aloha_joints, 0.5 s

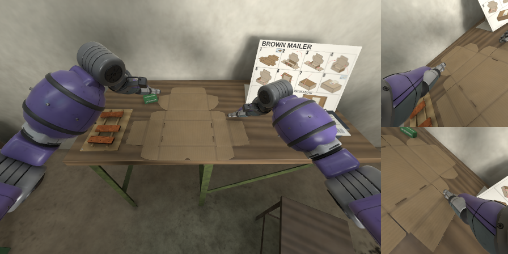R joints 67 32 -33 84 40 -83 14, 575 -221 835, -26 -5 -97, 95 17 -26, 28, tips 55 104 74, 27 141 100, 4 153 102, -18 145 98. L joints 74 34 -37 105 40 -94 33, 561 163 957, -9 1 -100, -99 11 9, 28, tips 55 -104 74, 27 -141 101, 4 -153 102, -18 -145 98. Torso joints 427. Base. Head 0 48. Camera 167 0 1307, 67 0 -74, 0 -100 0
[1.298, 0.601, -0.641, 1.833, 0.698, -1.641, 0.583, 0.29, 0.055, -0.104, 0.074, 0.027, -0.141, 0.101, 0.004, -0.153, 0.102, -0.018, -0.145, 0.098, 1.163, 0.557, -0.575, 1.461, 0.701, -1.452, 0.245, 0.29, 0.055, 0.104, 0.074, 0.027, 0.141, 0.100, 0.004, 0.153, 0.102, -0.018, 0.145, 0.098, 0.427, 0.000, 0.000, 0.000, 0.000, 0.839]

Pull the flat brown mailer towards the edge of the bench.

[1.174, 0.728, -0.622, 1.662, 0.804, -1.429, 0.353, 0.29, 0.056, -0.104, 0.074, 0.027, -0.143, 0.097, 0.005, -0.153, 0.102, -0.018, -0.145, 0.098, 1.161, 0.559, -0.574, 1.466, 0.699, -1.451, 0.248, 0.30, 0.055, 0.104, 0.074, 0.026, 0.144, 0.096, 0.005, 0.153, 0.102, -0.018, 0.144, 0.098, 0.426, 0.000, 0.000, 0.000, 0.000, 0.837]
